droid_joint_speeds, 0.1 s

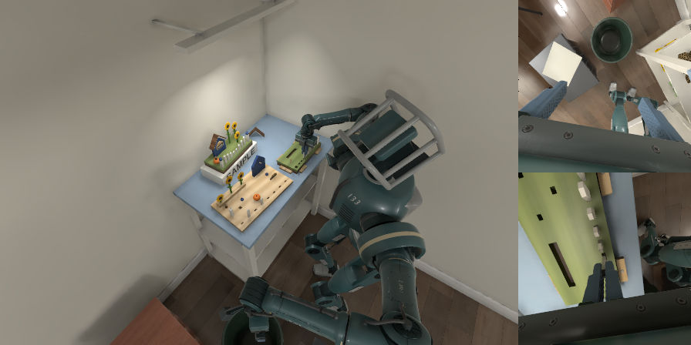R joints 94 133 -101 134 -97 85 -46, 156 -479 86, 1 1 -100, -74 67 0, 5. L joints -37 129 36 96 120 -80 27, 459 341 239, 0 0 -100, 0 -100 0, 110. Torso joints 410. Base. Camera 427 508 1060, 0 -66 -75, -100 7 -6

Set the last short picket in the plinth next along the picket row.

[0.00, 0.00, 0.00, 0.00, 0.00, 0.00, 0.00, 1.00, 0.00, 0.00, 0.00, 0.00, 0.00, 0.00, 0.00, 0.00, 0.000, 0.000, 0.000, 0.00]
